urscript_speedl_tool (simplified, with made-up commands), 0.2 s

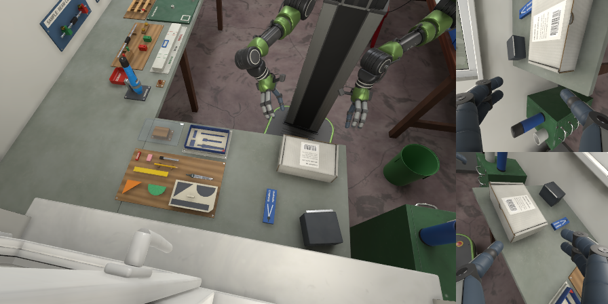R 175 780 589, 35 61 -71, -57 -45 -68, 90, tips 0 -54 146, 12 52 147, -12 53 147. L 469 794 529, -21 56 -80, 14 83 54, 90, tips 0 54 146, 12 -52 147, -12 -53 147. Base. Camera 974, -2 89 46, 100 3 0

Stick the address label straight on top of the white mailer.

halt
